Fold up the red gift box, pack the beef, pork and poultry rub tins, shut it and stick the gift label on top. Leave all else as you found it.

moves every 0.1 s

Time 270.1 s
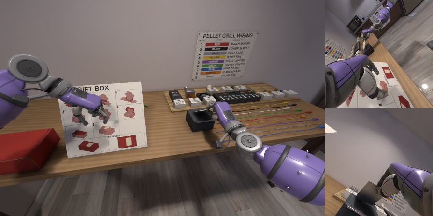C534 R556580367483550585490413549000t515542624i516552626m507544565r490542557e609569253 L439573335493599512402495481033t515487625i515420625m506456575r490460566e388551267 E506534

R498465505e506479509
R492468497500499501500m500501499r500501499e506482505
R484472489500496502500
R476478481501494502500
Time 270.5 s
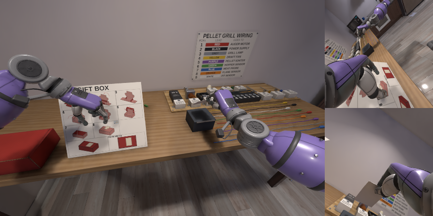C534 R552566366481550585490413549000t515542624i516552625m507545563r490543556e612562255 L439573335493599512402495481033t515487625i515420625m506456575r490460566e388551267 E506534

R469486475502492502500
R464488471502491503500
R465488471501491503500e501499499
R465489471501491503500e501499500
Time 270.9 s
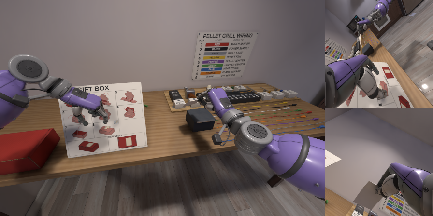C534 R538561355469547583488412545000t515542624i516552625m507545563r490543556e612561254 L439573335493599512402495481033t515487625i515420625m506456575r490460566e388551267 E506534

R465489472502491503500e499501502
R465488472502491503500e497502503
R465488472502491503500e496503505
R464489472501491503500e494504507
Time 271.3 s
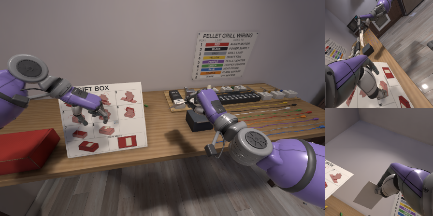C534 R523555342457543579486410541000t515542624i516552625m507545563r490543556e611562255 L439573335493599512402495481033t515487625i515420625m506456575r490460566e388551267 E506534

R467490474501491503500e493504507
R479492483
hold
hold
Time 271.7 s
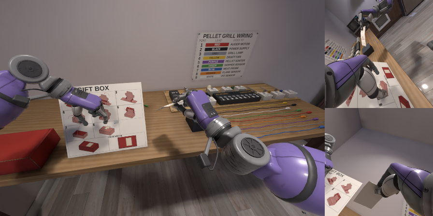C534 R513553335449541576485409540000t515542624i516552625m507545563r490543556e609563258 L439573335493599512402495481033t515487625i515420625m506456575r490460566e388552267 E506534

hold
hold
R500500500
B500502500
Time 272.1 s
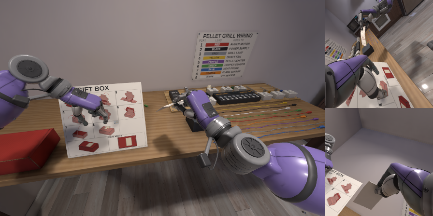C534 R513553335449541576485409539000t515542624i516552625m507545563r490543556e609563258 L439573335493599512402495481033t515487625i515420625m506456575r490460566e388552267 E506534

B499505501
B498508502
B497512503
B496516503
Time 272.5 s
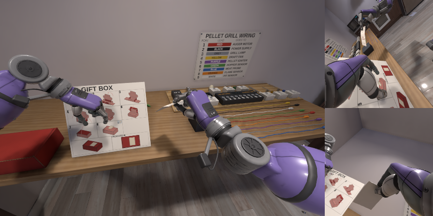C534 R513553335449541576485409539000t515542624i516552625m507545563r490543556e610563258 L439573335493599512402495481033t515487625i515420625m506456575r490460566e389551268 E506534

B496519503
B495522504
B495524505
B494526506
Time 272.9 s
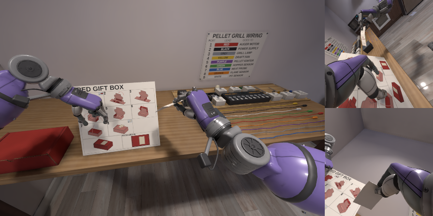C534 R513553335449541576485409539000t515542624i516552625m507545563r490543556e611563258 L439573335493599512402495481033t515487625i515420625m506456575r490460566e390551268 E506534

B493529506
B493532506
B492534507
Rt502511496 B492536507
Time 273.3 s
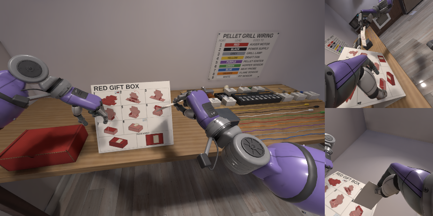C534 R513553335449541576485409540000t515542624i516552625m507545563r490543556e612563257 L439573335493599512402495481033t515487625i515420625m506456575r490460566e390551268 E506534

B491537508
B491538508
B491539508
B491540508
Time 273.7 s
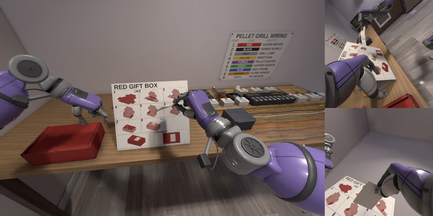C534 R513553335449541576485409539000t515542624i516552626m507545563r490543556e612563258 L439573335493599512402495481033t515487625i515420625m506456575r490460566e391552268 E506534

B491540508
B491540508
B491539508
B491539508
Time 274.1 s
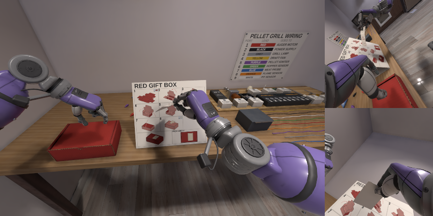C534 R513553335449541576485409540000t515542624i516552626m507545563r490543556e612563258 L439573335493599512402495481033t515487625i515420625m506456575r490460566e391551268 E506534

B492537507
B492536507
B492535507
B492533507
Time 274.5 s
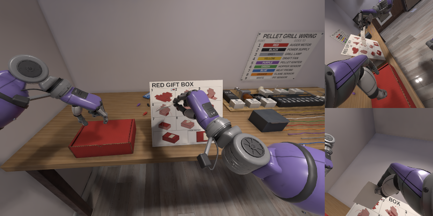C534 R513553335449541576485409540000t515542624i516552626m507545563r490543556e611563258 L439573335493599512402495481033t515487625i515420625m506456575r490460566e390551268 E506534

B493531506
B493529506
B494526505
B495523505
